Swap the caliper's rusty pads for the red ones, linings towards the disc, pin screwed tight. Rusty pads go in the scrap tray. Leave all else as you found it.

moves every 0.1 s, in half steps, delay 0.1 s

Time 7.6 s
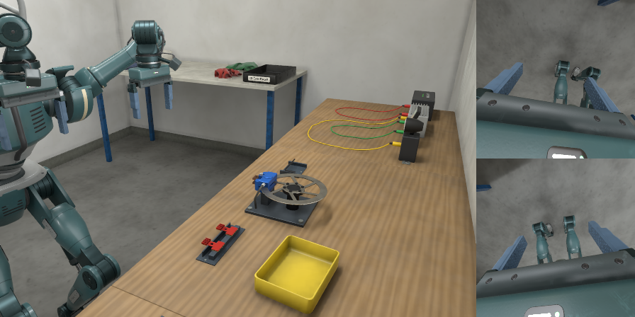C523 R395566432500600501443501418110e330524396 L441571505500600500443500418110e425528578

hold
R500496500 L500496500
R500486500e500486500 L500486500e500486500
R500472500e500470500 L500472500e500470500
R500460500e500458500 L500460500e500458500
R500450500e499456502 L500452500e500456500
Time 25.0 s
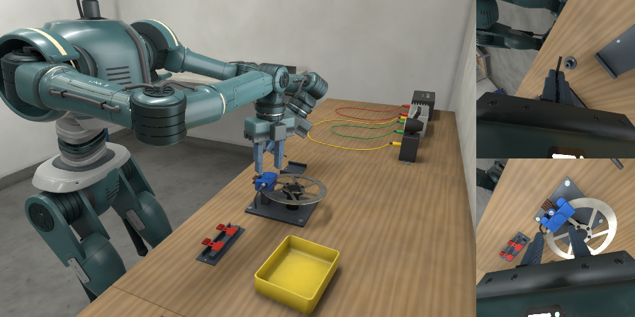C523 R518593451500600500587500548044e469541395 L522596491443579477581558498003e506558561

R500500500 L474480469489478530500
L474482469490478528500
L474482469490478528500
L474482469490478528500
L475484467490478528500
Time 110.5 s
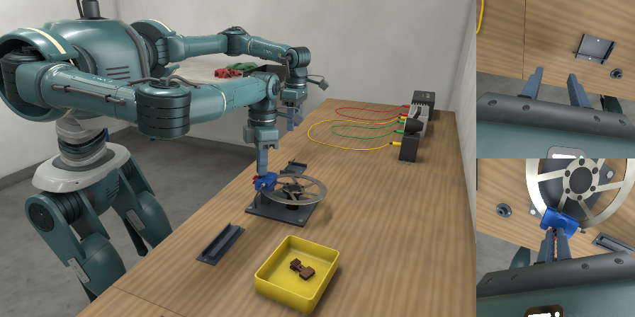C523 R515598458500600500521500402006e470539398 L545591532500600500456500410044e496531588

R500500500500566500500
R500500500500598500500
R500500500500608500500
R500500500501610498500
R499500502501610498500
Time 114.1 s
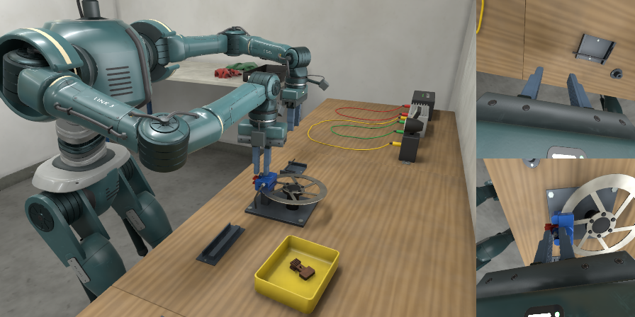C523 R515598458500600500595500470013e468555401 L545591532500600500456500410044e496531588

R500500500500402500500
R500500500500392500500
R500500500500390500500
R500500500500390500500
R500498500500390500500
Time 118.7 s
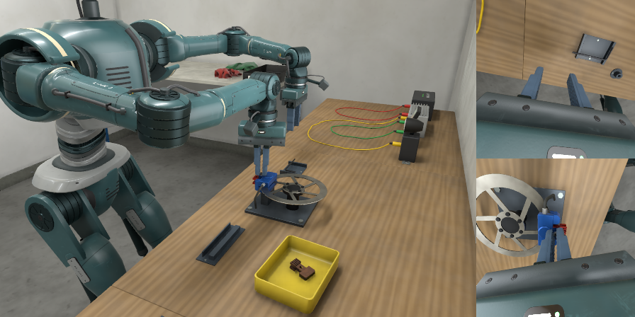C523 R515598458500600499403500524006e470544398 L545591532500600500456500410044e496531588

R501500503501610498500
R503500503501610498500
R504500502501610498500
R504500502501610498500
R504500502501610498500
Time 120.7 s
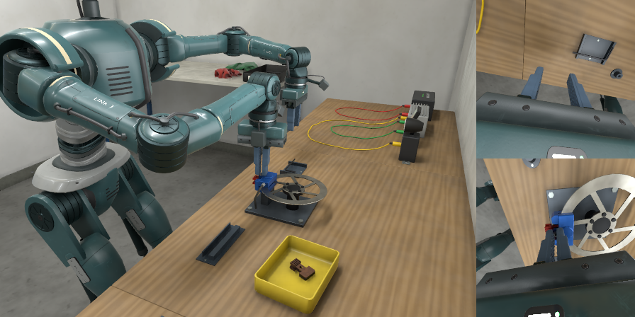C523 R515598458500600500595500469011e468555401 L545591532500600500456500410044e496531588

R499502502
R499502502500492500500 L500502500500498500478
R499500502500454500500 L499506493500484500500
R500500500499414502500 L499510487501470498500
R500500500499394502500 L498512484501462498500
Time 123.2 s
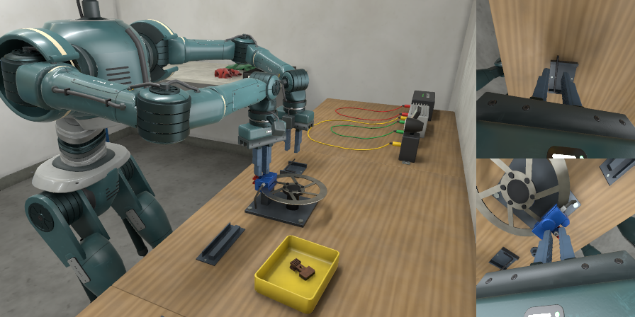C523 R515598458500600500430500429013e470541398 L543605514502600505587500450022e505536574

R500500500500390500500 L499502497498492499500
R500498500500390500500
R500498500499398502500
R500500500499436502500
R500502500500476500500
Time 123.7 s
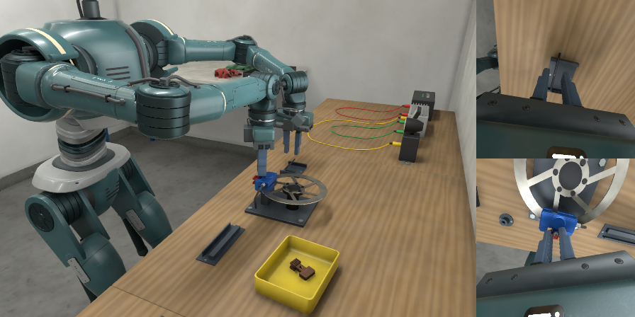C523 R515598458500600500511500401013e471539398 L543606513503600504590500456022e505537575

hold
R500500500500500500500
R500500500500500500487
hold
hold
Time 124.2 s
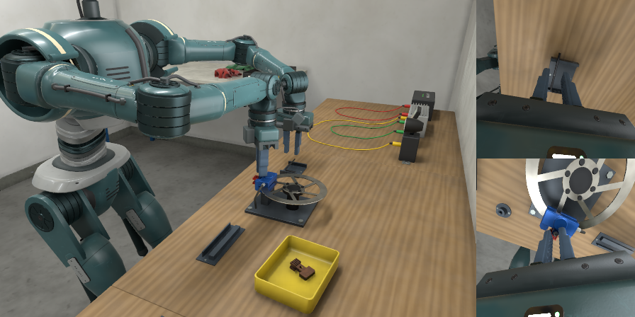C523 R515598458500600500522500402009e471539398 L543606513503600504590500456022e505537575

hold
R500500500500508500500 L500506500
R500500500500544500500 L501532498
R500500500500586500500 L502556496
R500500500500606500500 L501552498
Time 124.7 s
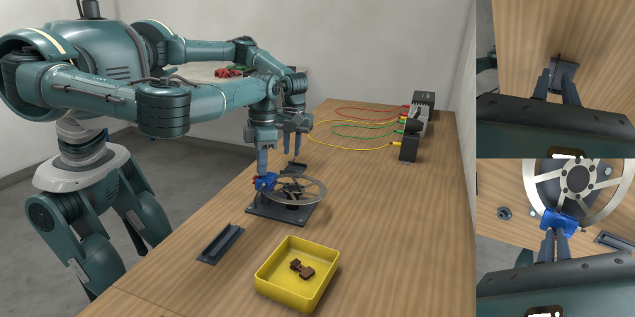C523 R515598458500600500509500400006e471539398 L543608513503600504590500456022e505538574

R499500502501610498500 L500532500
R499500502501610498500 L502516501
R499500502501610498500 L502508501
R499500502503610499500 L500504500
R499500502501608498500e499514502
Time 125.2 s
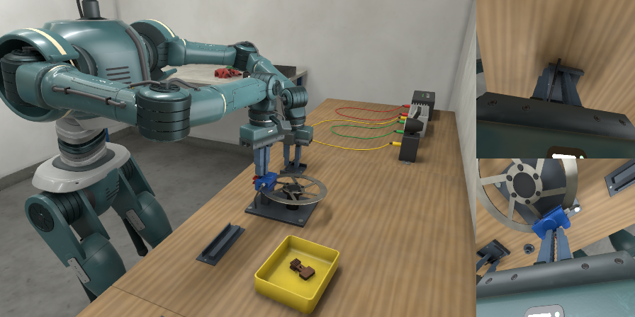C523 R515598458500600499421500438006e470541398 L543617513503600505590500456022e505541573

R501500503500608500500
R501500503501610498500
R501500503501610498500
R501500503501610498500
R501500503501610498500
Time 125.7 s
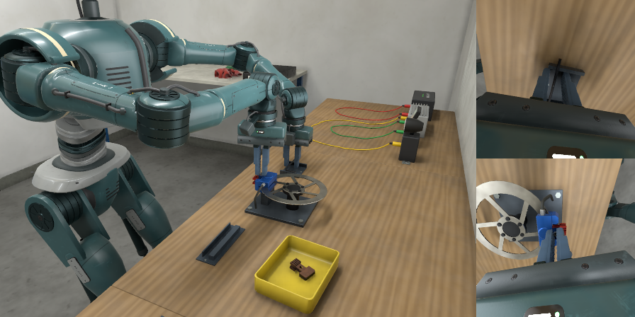C523 R515598458499600499409500542006e470544398 L543617513503600505590500456022e505541573

R503500503501610498500
R504500502501610498500
R504500502501610498500
R504500502499610497500
R504500502499610497500
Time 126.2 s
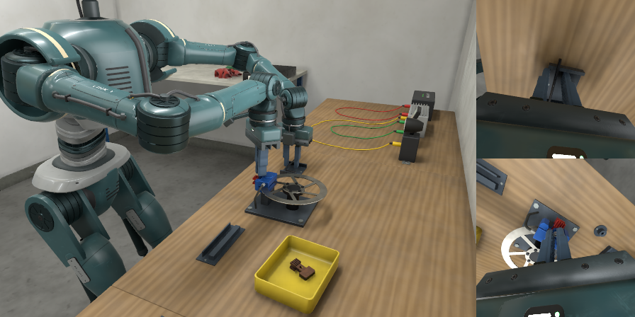C523 R515598458499600500477500597006e470546399 L543617513503600505590500456022e505541573

R504500502499610497500
R504500500501610498500e497520503
R503500499501610498500
R503500499499610497500
R503500499499610497500
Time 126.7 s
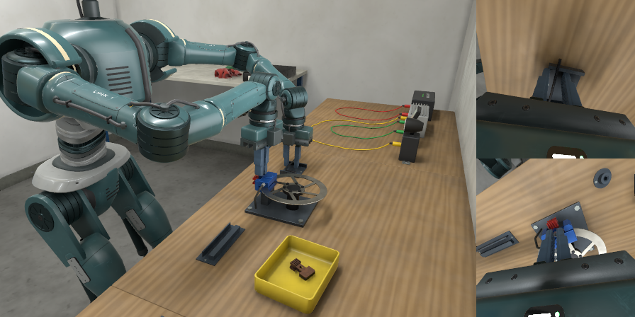C523 R515598458499600501577500564006e469551400 L543617513503600505590500456022e505541573

R503498499498612499500
R503498499500610500500
R501498498498602499500
R501498498499566497500
hold
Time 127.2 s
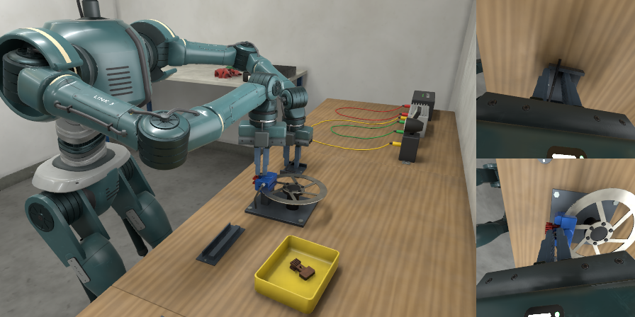C523 R515598458500600500598500481006e469554401 L543617513503600505590500456022e505541573

R501498498500504500500
hold
R501498498500500500510 L500500500500500500478
R501498498500500500507
R500500500
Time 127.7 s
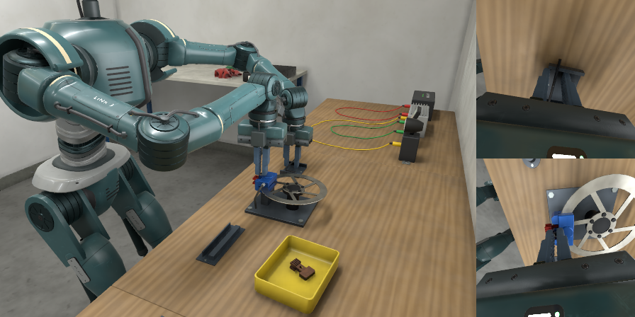C523 R515598458500600500595500470011e468554401 L543617513503600505590500456018e505541573

hold
hold
hold
R500500500500492500500 L498498499499498502500
R500500500500454500500 L493482497497494507500
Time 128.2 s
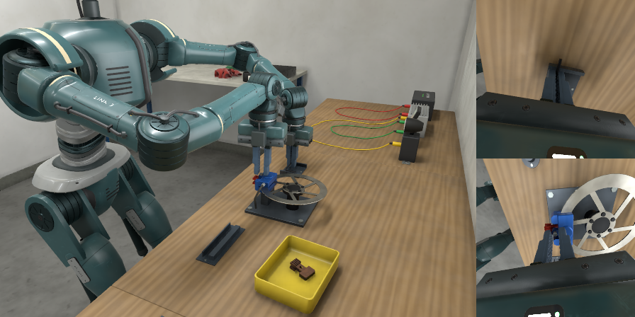C523 R515598458500600500595500470013e469554401 L543617513503600505590500456003e505541573

R500500500500414500500 L488466493494488513500
R500500500500396500500 L482464486489482519500
R500500500500392500500 L476472481486476522500
R500500500500390500500 L474478480486474527500
R500498500500390500500 L474478480486476527500
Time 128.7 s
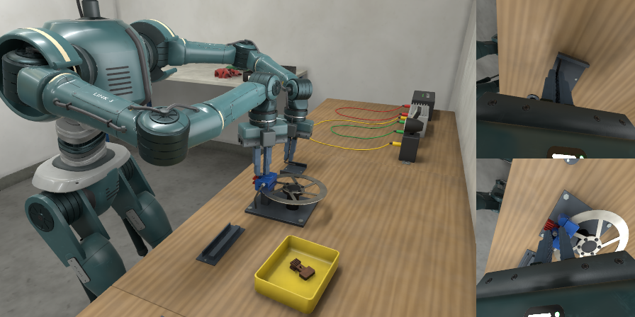C523 R515598458500600500592500539013e469551400 L539610510490599496594509468003e505540574

R500500500500390500500 L475476478484476526500
R500500500499390502500 L474476480484474526500e497498507
R500500500500390500500 L475476478484474526500
R500500500500390500500 L476476479484476526500
R500500500500390500500 L476476479484476526500
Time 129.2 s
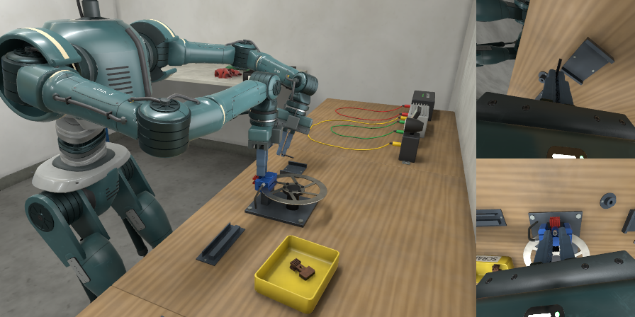C523 R515598458500600500516500599013e470547399 L533604504469593478595528488003e504540575

R500500500500390500500 L476476481486476527500
R500500500500390500500 L476478479486474527500
R500500500500390500500 L476480479484474526500
R500500500500390500500 L479478478484476526500
R500500500499390502500 L478478480484476526500
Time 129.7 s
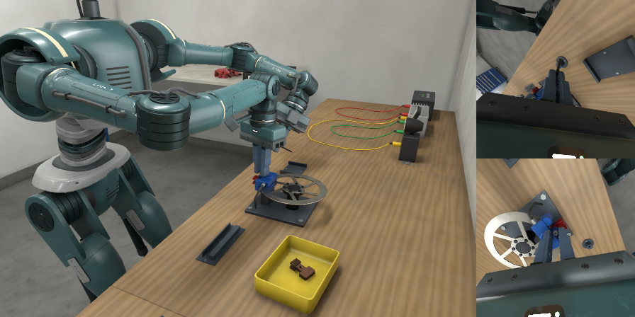C523 R515598458500600500425500566013e470544398 L526598499457579457587550503003e502543578

R500500500499390502500 L479480478484474526500
R500500500500390500500 L478482480484474526500
R500498500500390500500 L479482478484476526500
R500498500500390500500 L481482479484476526500
R500500500500390500500 L481484479484476526500
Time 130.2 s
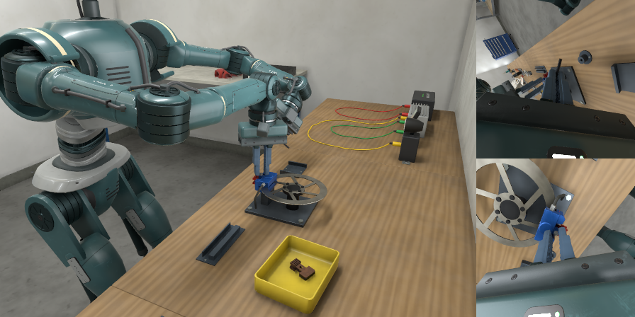C523 R515598458500600500407500462013e470541398 L520592492452558434569572513003e497547584

R498502499499390502500 L482486481484474526500
R500500500499390502500 L481486479486474527500
R502500501500390500500 L483486479486476527500
R500500500500390500500 L483486479484476526500
R500500500499398502500 L484488482484474526500
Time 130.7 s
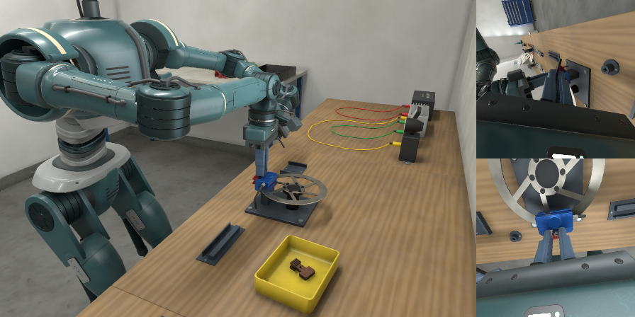C523 R515598458500600500483500402013e470540398 L516588487458537417546588515003e492551589

R500500500499434502500 L484490482484474526500
R500500500 L484490482484474526500
L485490480484476526500
L486490481484476526500
L487490484484474526500
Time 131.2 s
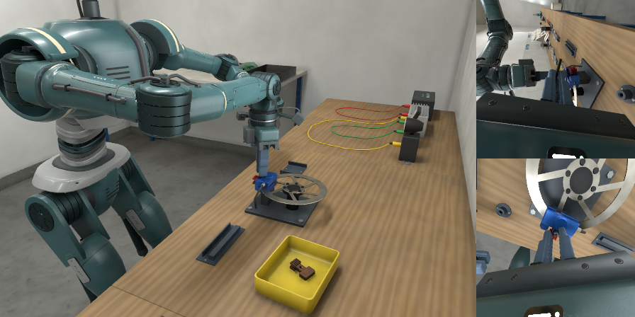C523 R515598458500600500522500402013e471539398 L512586482472517406523597511003e487554593

L487492486485476524500
L488500486489480521500
L493508491491486516500
L496510494494492508500
L497508497496494505500
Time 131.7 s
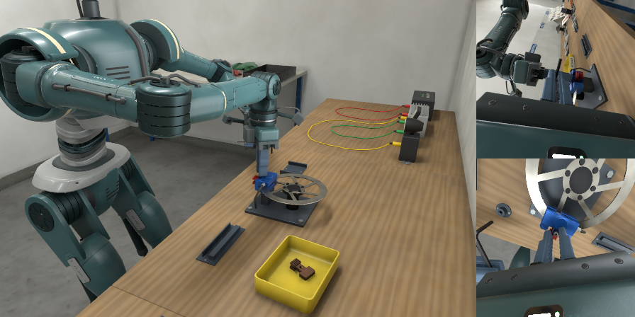C523 R515598458500600500521500402013e471539398 L509585479489502401502600502003e482559595

hold
hold
hold
R500500500500500500487
hold
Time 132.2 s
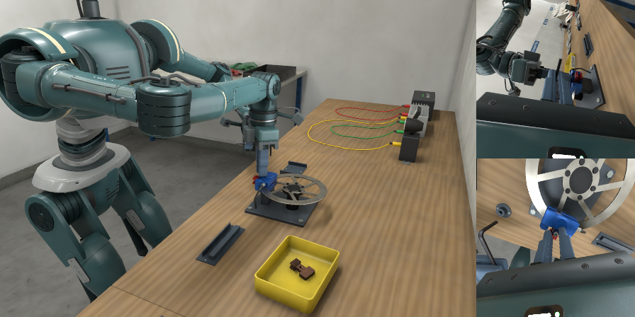C523 R515598458500600500521500402013e471539398 L509586478491500400500600500003e481561595

hold
hold
R500500500500506500500
R500500500501542498500
R500500500501582498500
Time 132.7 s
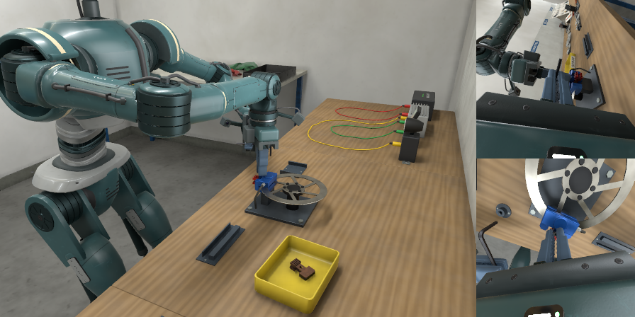C523 R515598458500600500520500402006e471539398 L509587478491500400500600500003e481561595

R500500500500604500500
R500500500500608500500
R499500502501606498500
R499500502501606498500e498514499
R499500502500608500500 Le504494500
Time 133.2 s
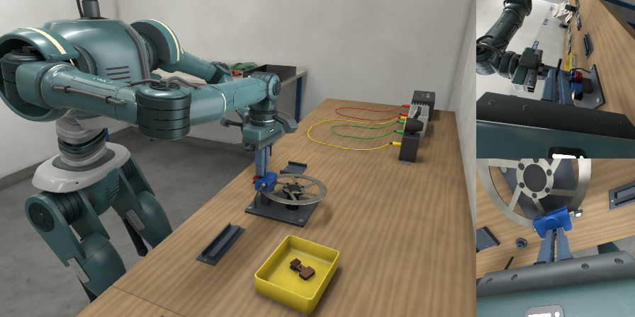C523 R515598458500600500437500422006e470540398 L509586478491500400500600500003e481561595

R499500502500608500500 L500500500
R501500503501606498500
R501500503501606498500
R501500503501606498500
R501500503501608498500
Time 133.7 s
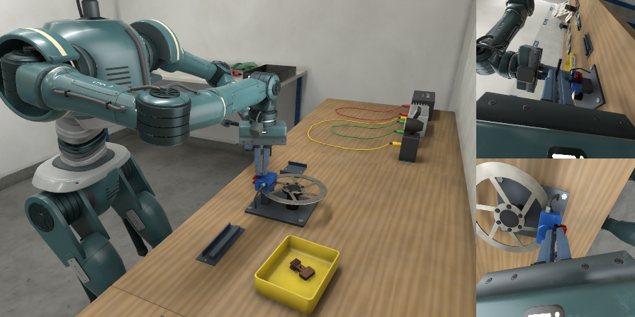C523 R515598458500600500400500508006e470543398 L509587478491500400500600500003e481560595

R501500503501608498500
R501500503501606498500
R504500502501606498500
R504500502501608498500
R504500502501608498500
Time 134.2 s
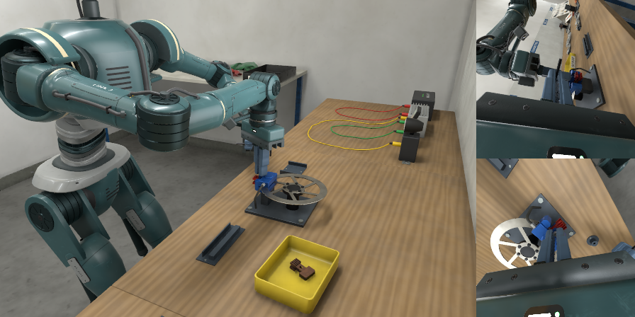C523 R515598458499600500451500587006e470545398 L509587478491500400500600500003e481560595

R504500502499606497500
R504500502499606497500
R502500501501600498500e498518504
R502500501501566498500
hold
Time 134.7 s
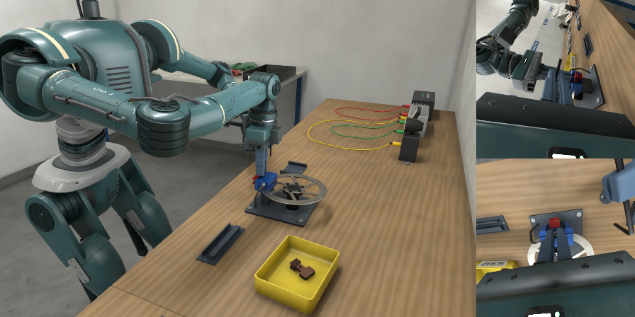C523 R515598458500600500543500590007e469548399 L509587478491500400500600500003e481560595

hold
hold
R499500502500500500513
hold
hold
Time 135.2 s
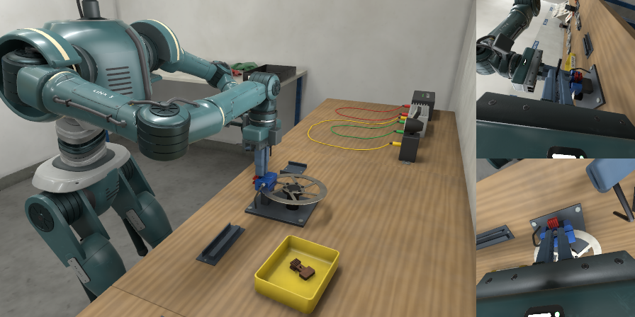C523 R515598458500600500553500585013e469549399 L509587478491500400500600500003e481560595

hold
R501496498500500500524
R501488498
R508482497500498500500 L494500484
R517482490500496500500 L485500459
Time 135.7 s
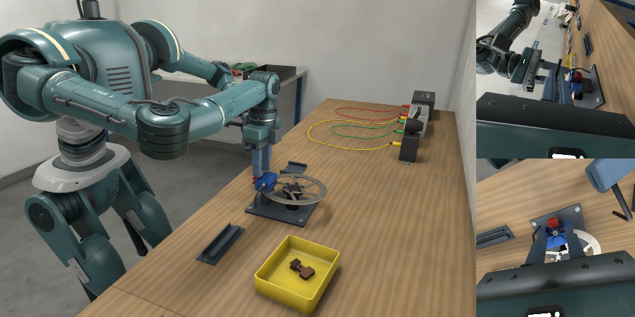C523 R515597458500600500553500585038e469548399 L509587478491500400500600500003e481560595

R524484484500496500500 L479500438
R527486483500496500500 L475500431
R520488489500496500500 L476500435
R512492492 L479498443
R507496494500498500500 L484498456
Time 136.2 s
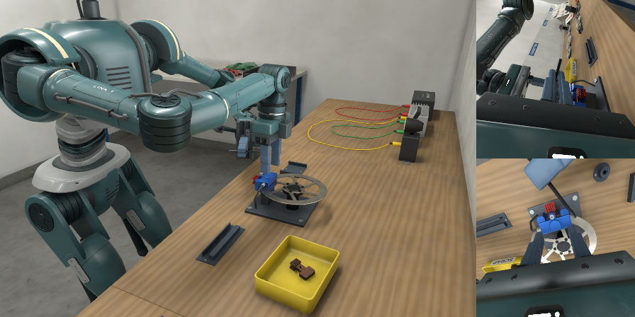C523 R520593455500600500550500586044e470545400 L504587463491500400500600499003e486567587

L490500472
L495502487
L498500495
hold
L500500500
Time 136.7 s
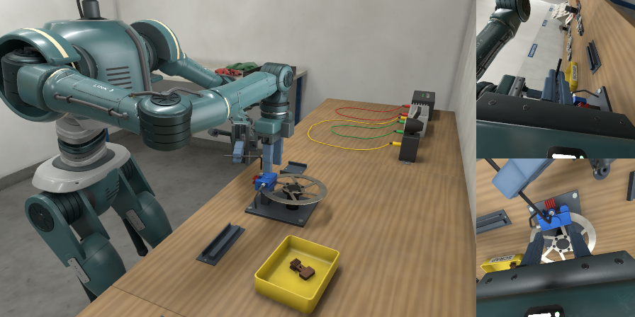C523 R521592454500600500549500587044e471545400 L501587456491500400500600500003e488570582

hold
hold
L501508503
L500516504
L501514503
L502508501
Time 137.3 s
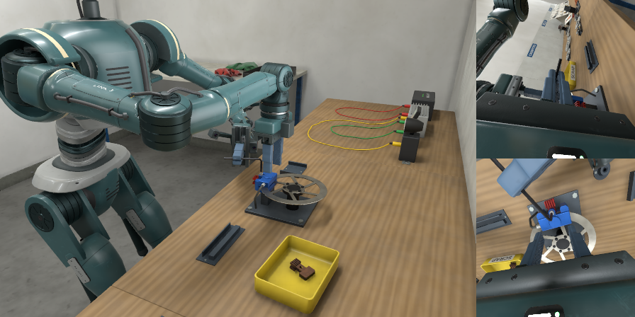C523 R521592454500600500549500587044e471545400 L501589457491500400500600500003e488571582

L500506500
L500506500
L500504500
L500504500502500501500
hold
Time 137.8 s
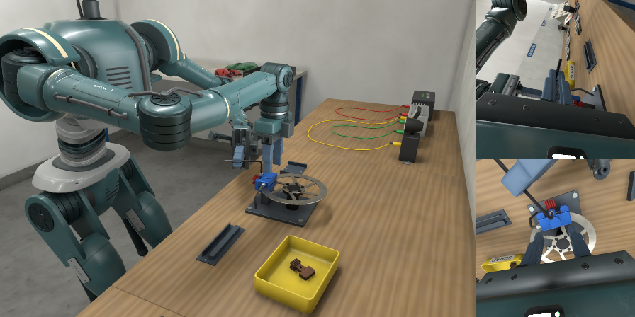C523 R521592454500600500549500587044e471545400 L501590457491500400500600500003e487572582

hold
L499502506500510500500
L499504513500520500500
L500504515500526500500
L502504516502526501500
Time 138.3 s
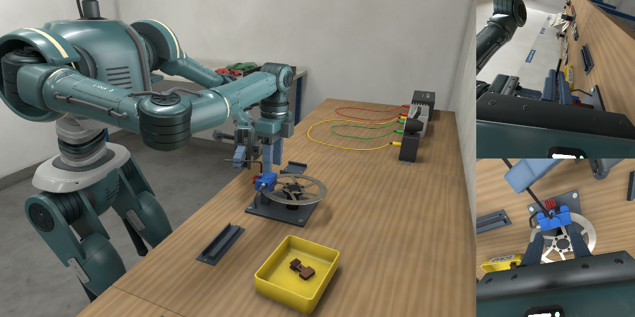C523 R521592454500600500549500587044e471545400 L501590458482500402500600500003e489570581

L503502514502524501500
L504502515502524501500
L505504518500524500500
L507504518500524500500
L508504517502524501500e521486476
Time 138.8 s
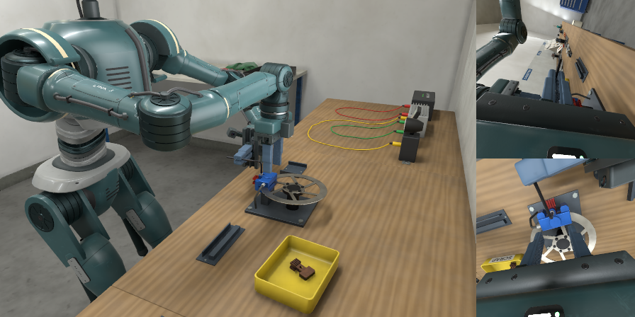C523 R521592454500600500549500587044e471545400 L501590462459500409500600499003e495565577

L510504517502524501500e522484475
L512504518502524501500
L512504518502522501500
L512504514502514501500
hold
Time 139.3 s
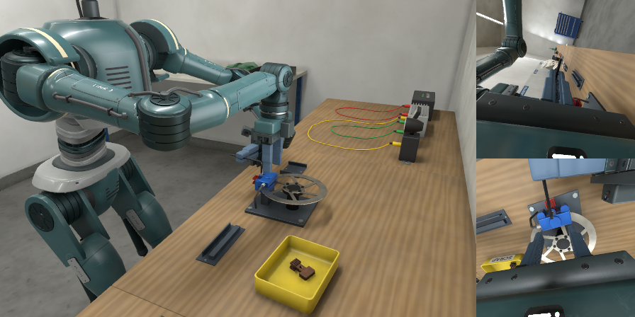C523 R521592454500600500549500587044e471545400 L502590465440500420500600500003e501563569

hold
hold
L509504510502504501500
L512502514500508500500
L513502514500510500500
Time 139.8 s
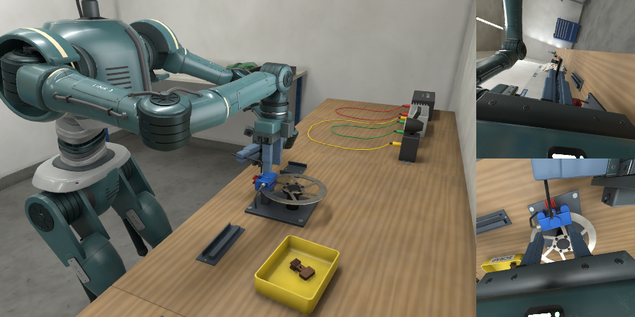C523 R521592454500600500549500587044e471545400 L503590465437500423500600500003e502563567

L513502514502510501500
L514504513
L514504513
hold
hold
L506502502500492500500
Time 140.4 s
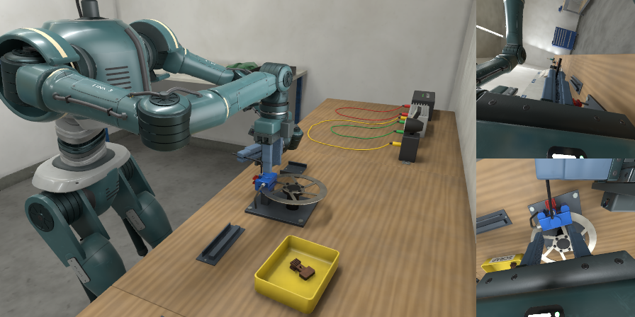C523 R521592454500600500549500587044e471545400 L503590466433500426500600500003e503563565

L498500495500486500500
L497500492501482503500
L498500495501482503500
L499500497
L498496499
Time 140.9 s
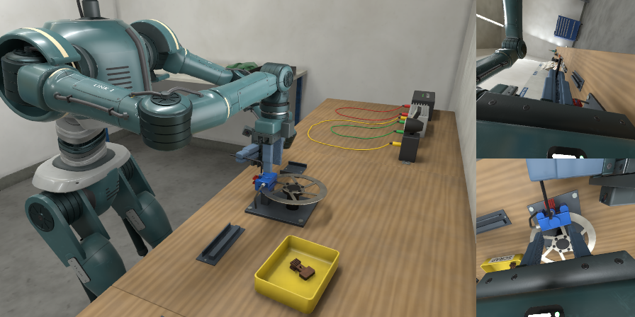C523 R521592454500600500549500587044e471545400 L502590464441499419499600500003e500563570

L498492499
L498488499
R499500502 L498488499
hold
hold
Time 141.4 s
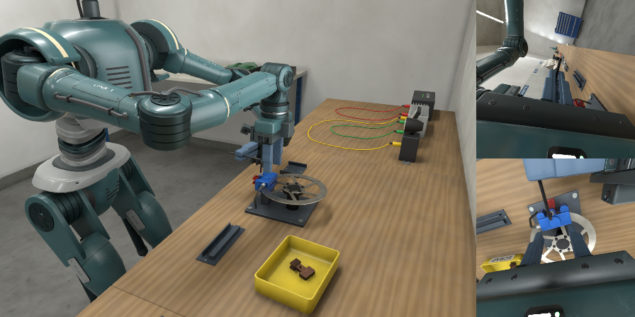C523 R521592454500600500549500587044e471545400 L502588464442500418499600500003e500562570

hold
L500492500
L501486503501500498500
L510490513503508488500
L516502524506516476500
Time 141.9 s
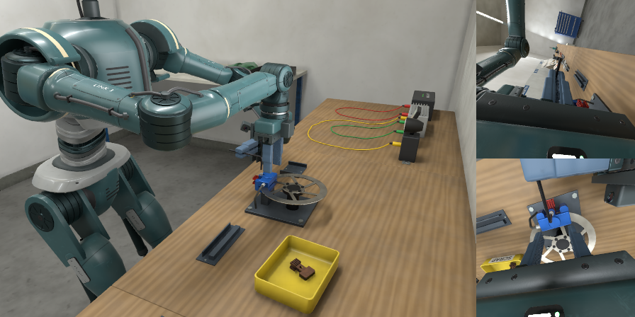C523 R521593455500600500549500587044e471545400 L502586464442501419501600500003e500562571

L520508530508522471500
L520510530509522469500
L520510530509522469500
R500492500 L521508531511522470500
R495456496 L523508532511522470500
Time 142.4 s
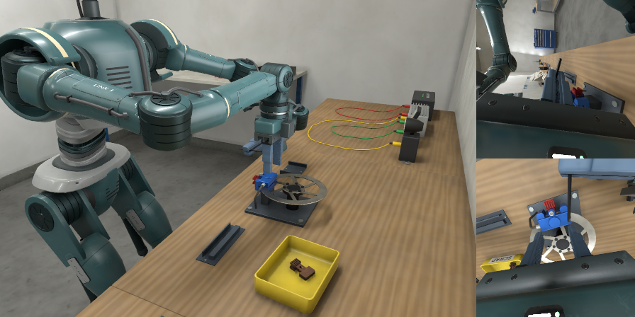C523 R521592455500600500549500587044e471545400 L507588472431524432527596506003e504554569

R486422487 L521510531509522469500
R462426466e483450453 L521510531508522471500
R439452445e465456428 L524510530508522471500
R426470433e448462414 L526510531509522469500e512468488
R423478432e443472419 L523512532509522469500
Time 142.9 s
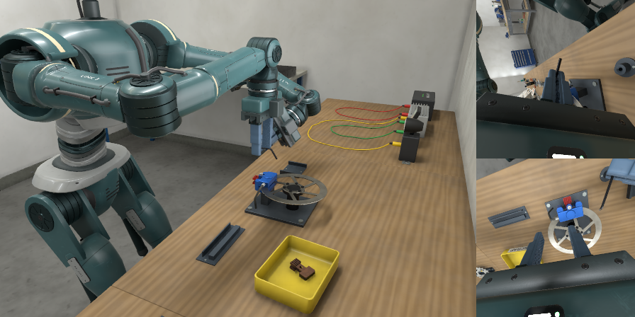C523 R512578446501600500549500587044e467536391 L514591481429549449554584505003e507547566

R427484436 L525512533509522469500
R437488444 L526514531509522469500
R456490461 L529514530509522469500
R473494477 L526516531510522472500
R489498491 L528516532510522472500
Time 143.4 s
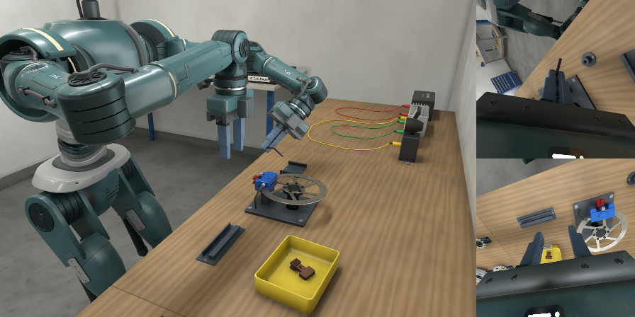C523 R496574432500600500549500587044e452532372 L521594490439573471577564498003e509539564

R497500497 L528518532509522469500
L530518532509520469500
L530518532508520471500
L530518532508522471500
L529520530509522469500
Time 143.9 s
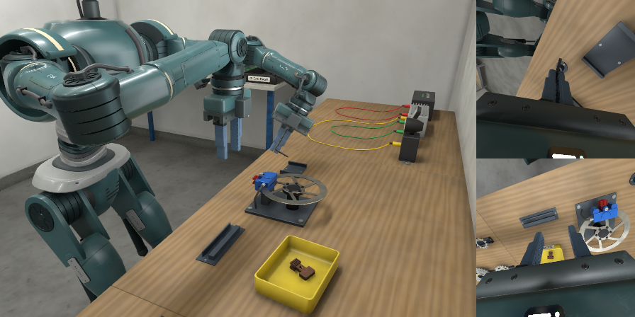C523 R496574431500600500549500587044e452532372 L528599498455588486589544487003e509536565

L530520531509522469500
L530520531509522469500
L530520531508522471500e499484508
L531520529508522471500
L531518529509520469500
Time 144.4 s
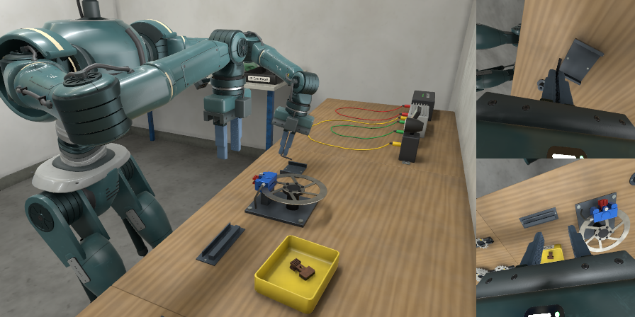C523 R496574431500600500549500587044e452532372 L536604506480598501594520471003e508533567

L529518528508520471500
L526520524508518477500
L520522519506514481500
L512518512504508486500
L507510505501504492500
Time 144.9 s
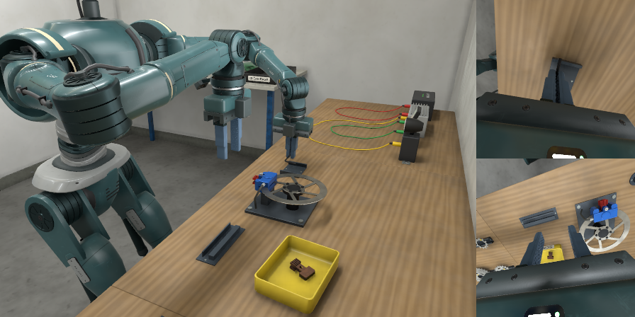C523 R496574431500600500549500587044e452532372 L543610513504599510590501457003e507532570

L503504503
hold
hold
hold
L501518498499500502500
L499534497497500501500
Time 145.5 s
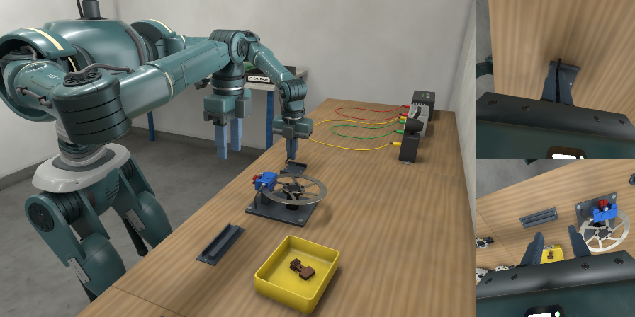C523 R496574431500600500549500587044e452532372 L543610513505599510590500456003e507532571

L499532497
L500520500
hold
hold
hold
